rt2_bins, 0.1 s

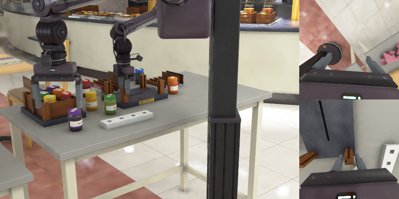R 320 -295 82, 1 0 -100, -68 74 0, 38. L 401 422 244, 0 0 -100, 100 -2 0, 110. Base. Camera 45 1484 586, 8 -95 -29, -100 -8 -2

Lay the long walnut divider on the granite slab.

0 128 128 135 128 128 128 167 128 128 128 128 128 128 0 128 128 128
